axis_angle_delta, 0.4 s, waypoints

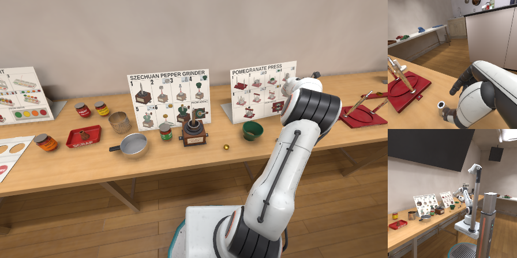R 595 -571 878, 33 -64 -69, -89 -46 0, 21, tips 21 37 176, 22 96 178, 9 61 105, -14 57 94, -30 55 85. Base. Head -1 48. Camera 20 153 1426, 67 -1 -75, -2 -100 0

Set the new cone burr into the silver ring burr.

position: 1.5 -3.1 -3.3; gripper: 2.0; thumb: 0.0 0.0 0.0; index: -0.1 0.0 0.0; middle: 0.0 0.1 -0.1; ring: 0.0 0.1 -0.1; little: 0.0 0.0 0.0
base: 0.0 0.0 0.0
